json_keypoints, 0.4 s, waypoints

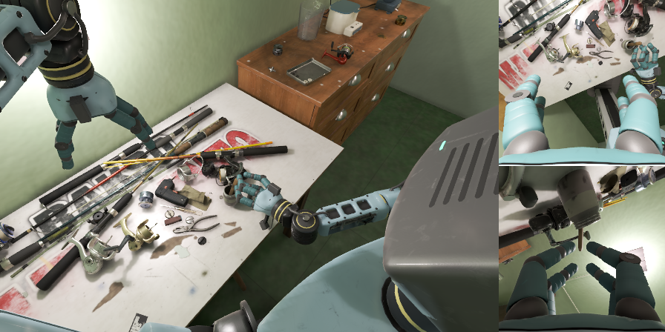R 483 26 98, 90 41 -13, -34 86 38, 14, tips 19 -16 130, 19 14 129, -19 14 129, -19 -14 129. L 443 289 386, 0 0 -100, 0 -100 0, 112, tips 19 66 131, 19 -66 131, -19 -66 131, -19 66 131. Camera 60 190 734, 58 -25 -78, -36 -93 3
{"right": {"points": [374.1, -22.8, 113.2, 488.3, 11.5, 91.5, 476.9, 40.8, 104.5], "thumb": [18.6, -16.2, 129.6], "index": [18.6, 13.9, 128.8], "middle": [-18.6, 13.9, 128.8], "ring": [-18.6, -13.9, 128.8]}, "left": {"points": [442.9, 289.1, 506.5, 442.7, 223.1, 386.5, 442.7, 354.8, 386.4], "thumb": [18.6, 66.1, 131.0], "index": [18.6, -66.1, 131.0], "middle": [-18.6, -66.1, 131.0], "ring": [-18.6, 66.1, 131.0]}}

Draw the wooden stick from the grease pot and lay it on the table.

{"right": {"points": [391.2, -15.7, 105.8, 506.2, 16.5, 82.9, 493.1, 50.0, 97.8], "thumb": [18.6, -18.2, 130.7], "index": [18.6, 17.1, 130.8], "middle": [-18.6, 17.1, 130.8], "ring": [-18.6, -17.1, 130.7]}, "left": {"points": [442.8, 289.0, 506.5, 442.7, 223.1, 386.5, 442.6, 354.8, 386.5]}}
